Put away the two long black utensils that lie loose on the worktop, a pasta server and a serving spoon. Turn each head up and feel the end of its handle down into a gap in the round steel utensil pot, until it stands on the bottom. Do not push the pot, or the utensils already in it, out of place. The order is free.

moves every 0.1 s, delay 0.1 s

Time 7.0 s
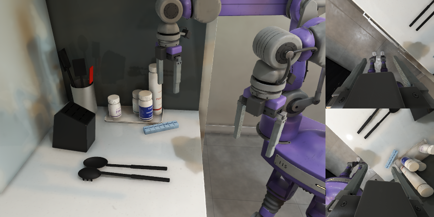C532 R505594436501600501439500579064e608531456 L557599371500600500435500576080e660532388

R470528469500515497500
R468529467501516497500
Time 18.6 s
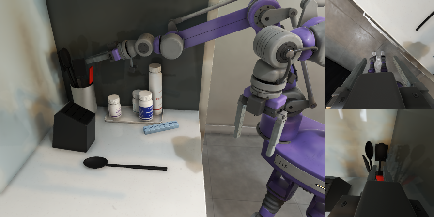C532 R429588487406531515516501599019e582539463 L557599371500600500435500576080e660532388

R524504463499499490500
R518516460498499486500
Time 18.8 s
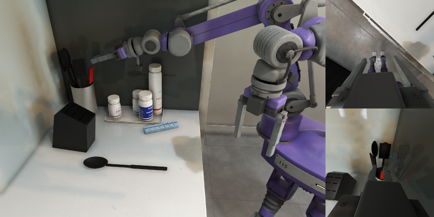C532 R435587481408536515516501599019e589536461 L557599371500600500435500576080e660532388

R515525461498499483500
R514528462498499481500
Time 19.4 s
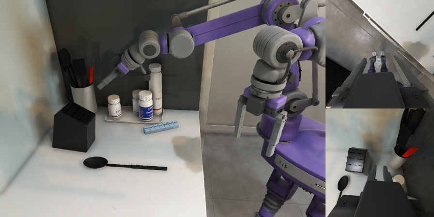C532 R446605453430571511514499599019e590536455 L557599371500600500435500576080e660532388

R515527462497499481500
R514526463498499482500
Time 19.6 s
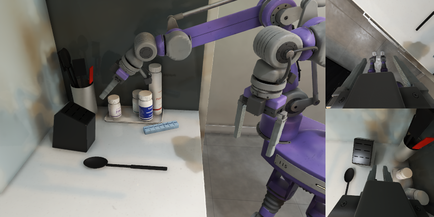C532 R448609447438578509513499599019e588536455 L557599371500600500435500576080e660532388

R514525463498499482500
R514523465497499481500
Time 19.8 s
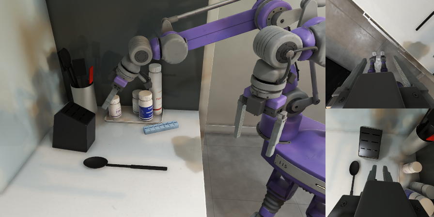C532 R452616437452587507512499599019e582540451 L557599371500600500435500576080e660532388

R514522467497499481500
R514521470498499482500
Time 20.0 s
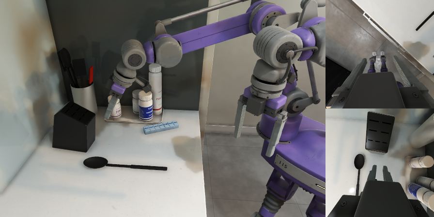C532 R455621430464593505512499599019e577543449 L557599371500600500435500576080e660532388

R513519472498499482500
R513517473497499482500
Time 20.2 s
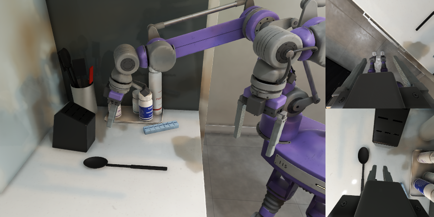C532 R457624425474596504511499599019e574544448 L557599371500600500435500576080e660532388

R512516474497499482500
R512516475498499481500
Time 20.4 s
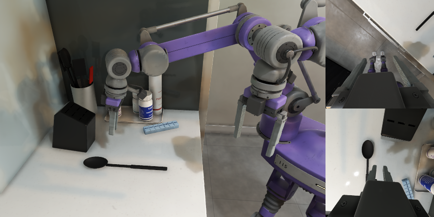C532 R460627420487599502510499599019e569549446 L557599371500600500435500576080e660532388

R511515476498499481500
R511514478498500483500
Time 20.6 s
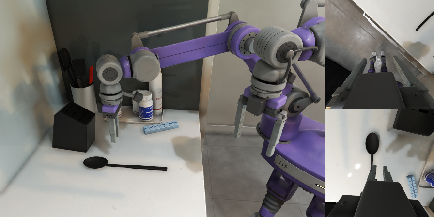C532 R463631414501600501509499600019e563554443 L557599371500600500435500576080e660532388

R510513480498500484500
R508509485498499488500
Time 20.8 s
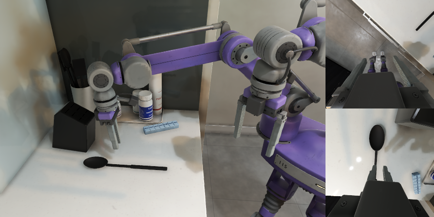C532 R465634409516599499509500600019e555565440 L557599371500600500435500576080e660532388

R505505490499499493500
R503502495499500496500
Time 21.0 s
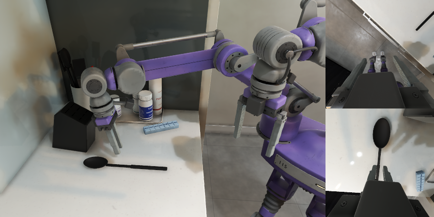C532 R466636407521598498509500600019e553567439 L557599371500600500435500576080e660532388

hold
R500500501500500500500
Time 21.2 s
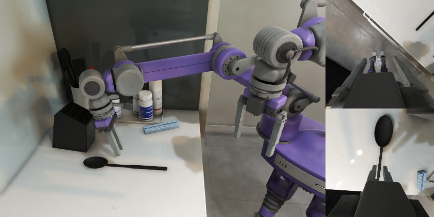C532 R467636406523597498509500600019e551570439 L557599371500600500435500576080e660532388

hold
R499501500500500500513
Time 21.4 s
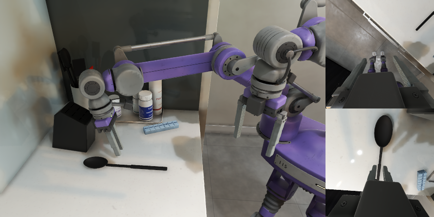C532 R467636406523597498509500600019e552570439 L557599371500600500435500576080e660532388

R496509501
R493517501
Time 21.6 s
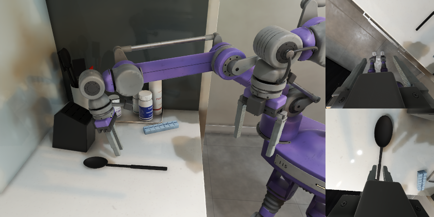C532 R466637406523597498509500600032e551571438 L557599371500600500435500576080e660532388

R488525502
R484530502
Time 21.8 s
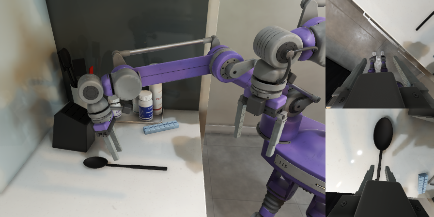C532 R464642406523597498509500600032e549575438 L557599371500600500435500576080e660532388

R485527502
R488520501
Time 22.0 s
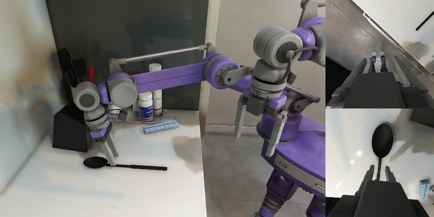C532 R461647407524597498509500600032e547578438 L557599371500600500435500576080e660532388

R492513501
R495507500
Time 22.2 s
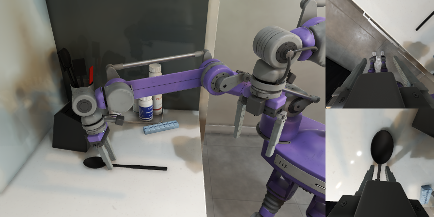C532 R459652407524597498509500600032e544585438 L557599371500600500435500576080e660532388

R497503500
hold
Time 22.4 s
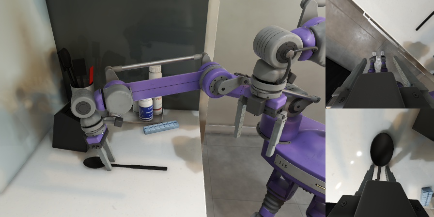C532 R458652407524597498509500600032e543587438 L557599371500600500435500576080e660532388

hold
hold
R499502500500500501468
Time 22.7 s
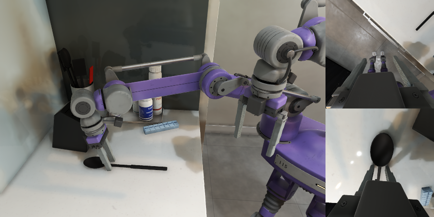C532 R458652407524597498509500600032e543587438 L557599371500600500435500576080e660532388

hold
hold
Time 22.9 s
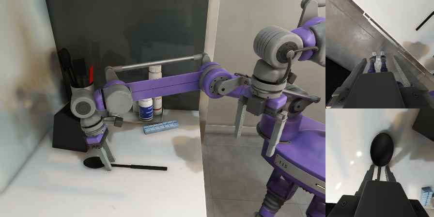C532 R458652407523597498509500600021e543586438 L557599371500600500435500576080e660532388

hold
hold
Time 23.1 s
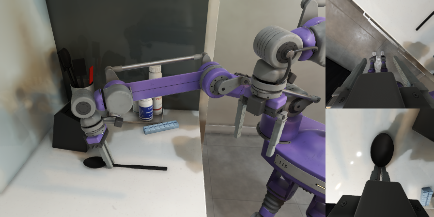C532 R458652407523597498509500600009e543586438 L557599371500600500435500576080e660532388

hold
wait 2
R502498500
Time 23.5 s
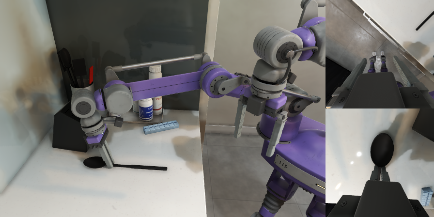C532 R458652407523597498509500600009e543586438 L557599371500600500435500576080e660532388

R505493500
R509482501501500502500
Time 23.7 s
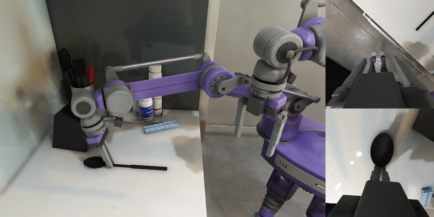C532 R459652407523597498509500600009e544583438 L557599371500600500435500576080e660532388

R512474504502501505500
R509472510505502510500
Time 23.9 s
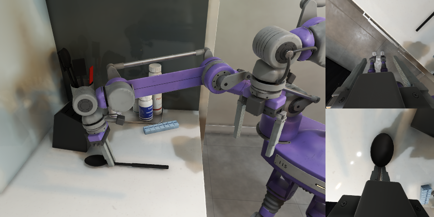C532 R460649407522598498509500600009e546580438 L557599371500600500435500576080e660532388

R504473515507503513500
R500474517508503515500
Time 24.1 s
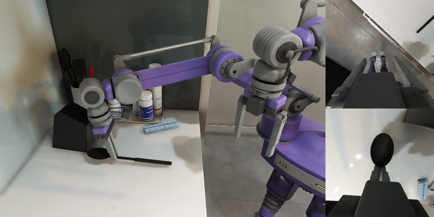C532 R462643409515599501510497599009e552569439 L557599371500600500435500576080e660532388

R499475518508503516500
R499475519509502516500
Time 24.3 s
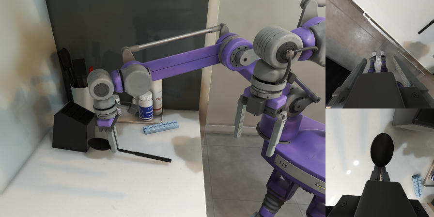C532 R462636414501600508514492599009e561557441 L557599371500600500435500576080e660532388

R499475519509502516500
R497475518508503516500
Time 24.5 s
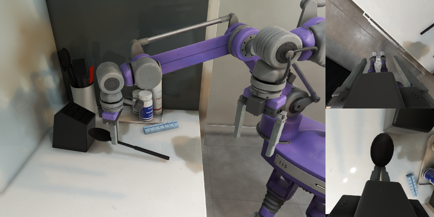C532 R462632417492599513516488598009e564554441 L557599371500600500435500576080e660532388

R496475517508503516500
R495474517508503517500
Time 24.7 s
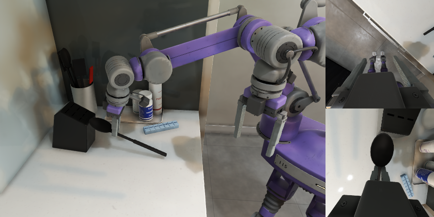C532 R461626421481596519520485597009e570549442 L557599371500600500435500576080e660532388

R494473518508503517500
R493473518509503516500
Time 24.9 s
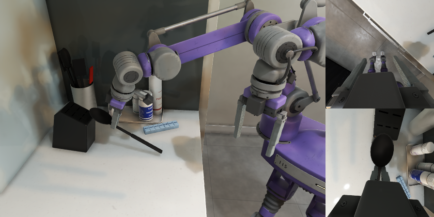C532 R460619425466590527525481595009e578543444 L557599371500600500435500576080e660532388

R492473518509503516500
R490472517508503516500
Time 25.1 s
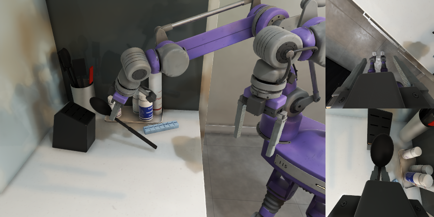C532 R458613429457584533529478593009e582541445 L557599371500600500435500576080e660532388

R490471517508503516500
R489471518508503516500
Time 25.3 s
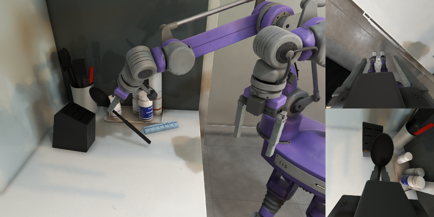C532 R456607433448576539534477591009e585539446 L557599371500600500435500576080e660532388

R489471518508503516500
R488472516508503516500
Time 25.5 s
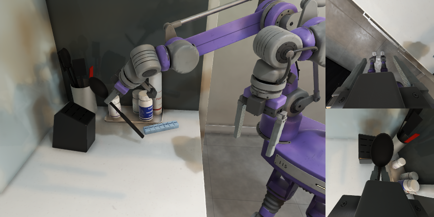C532 R454601437440567544539476589009e586538446 L557599371500600500435500576080e660532388

R489474514508503515500
R492480511506503511500
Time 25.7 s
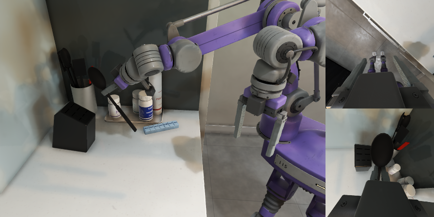C532 R452596439435559548543476587009e587538447 L557599371500600500435500576080e660532388

R496488507504502507500
R498495504
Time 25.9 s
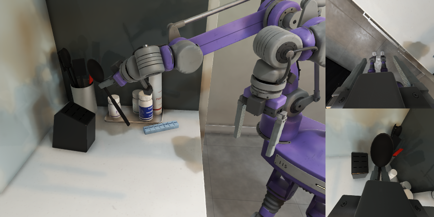C532 R450592442432551552547476585009e587538447 L557599371500600500435500576080e660532388

hold
R500500500
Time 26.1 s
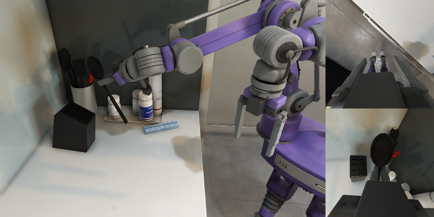C532 R450590443431548554548476584009e587538447 L557599371500600500435500576080e660532388

hold
R500499500
R500497500501500502500
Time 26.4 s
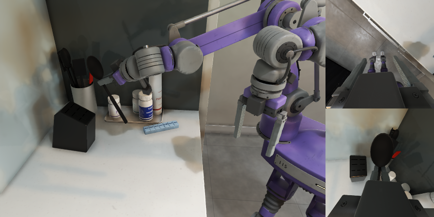C532 R450590443431548554548475584009e587538447 L557599371500600500435500576080e660532388

R499495501502501505500
R498491502505502509500
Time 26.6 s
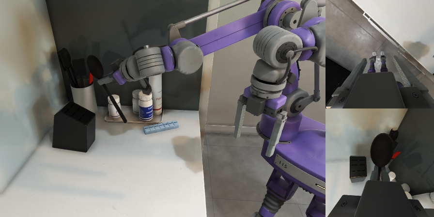C532 R450589443430546554549476584009e588538447 L557599371500600500435500576080e660532388

R497487502507503513500
R497484502508503515500
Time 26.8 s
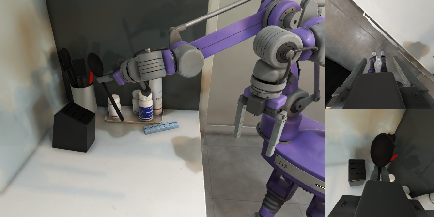C532 R449587444428539557552476582009e587538446 L557599371500600500435500576080e660532388

R497482502509503516500
R497482503509504516500
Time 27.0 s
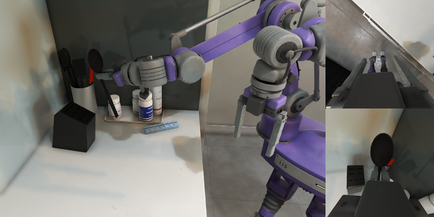C532 R448583444425523562558478579009e586539445 L557599371500600500435500576080e660532388

R498483503509504516500
R498483502509503516500
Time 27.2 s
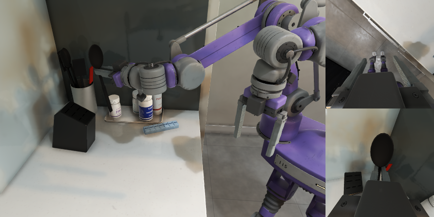C532 R448579445425510565562480576009e584540444 L557599371500600500435500576080e660532388

R498482502509503517500
R498482501508504517500
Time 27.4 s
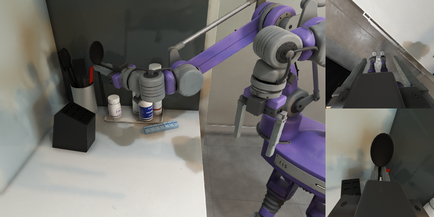C532 R447575445426496567566483573009e582541443 L557599371500600500435500576080e660532388

R499483502508504516500
R499485508508503515500
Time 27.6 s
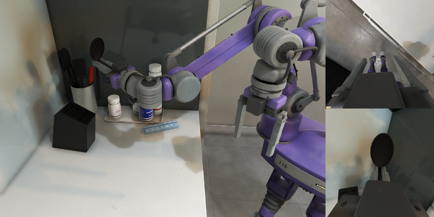C532 R447571445429484568570487570009e579543441 L557599371500600500435500576080e660532388

R497489515507503513500
R491494523504502507500
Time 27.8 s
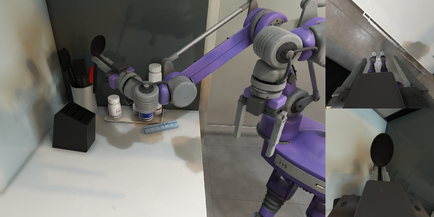C532 R446569448433473569573491568009e576545441 L557599371500600500435500576080e660532388

R485498529
R483500528500500499500
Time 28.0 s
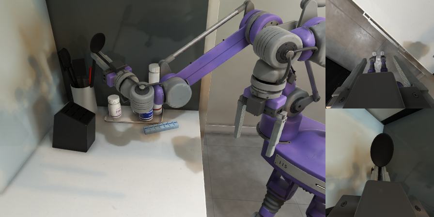C532 R443568455434471569574491567009e574546443 L557599371500600500435500576080e660532388

R483502523499500498500
R484504519
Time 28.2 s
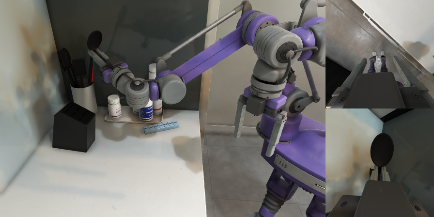C532 R440568459433471569573491567009e573546444 L557599371500600500435500576080e660532388

R485507517
R488512514
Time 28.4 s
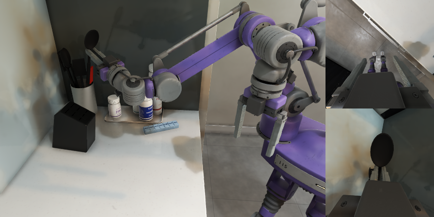C532 R436570463433473569573491567009e570548445 L557599371500600500435500576080e660532388

R491517512
R492521510499500499500
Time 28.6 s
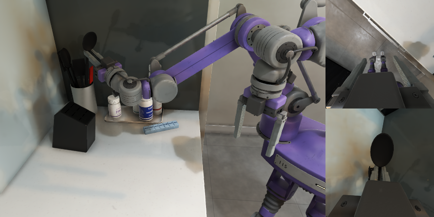C532 R435572466433472569573491567009e568549445 L557599371500600500435500576080e660532388

R492524511498501499500
R492527512
